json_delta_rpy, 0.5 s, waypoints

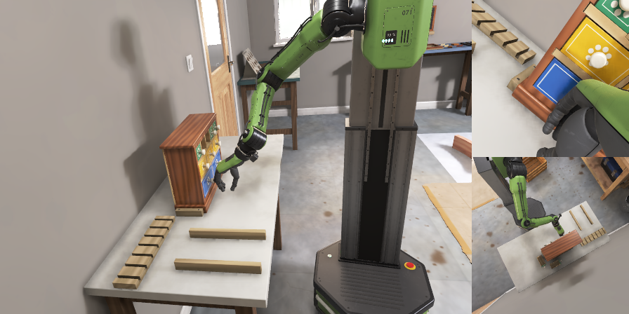R 261 -549 57, 0 -8 -100, 24 -97 8, 19, tips 15 29 124, 20 64 126, 4 63 125, -12 64 122. Base. Camera 1218 -149 663, -85 -31 -42, -29 95 -11

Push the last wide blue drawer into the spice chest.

{"arm": {"position": {"x": 0.9, "y": -2.2, "z": -1.3}, "rotation": {"roll": 0.2, "pitch": 0.0, "yaw": 0.0}, "grip": 0.21, "thumb": {"thumb_x": 0.0, "thumb_y": 0.1, "thumb_z": 0.0}, "index": {"index_x": 0.0, "index_y": -0.1, "index_z": 0.0}, "middle": {"middle_x": 1.0, "middle_y": 0.9, "middle_z": 1.0}, "ring": {"ring_x": 0.0, "ring_y": 0.2, "ring_z": 0.1}}, "base": {"forward": -0.1, "left": 0.0, "turn_left": 0.0}}
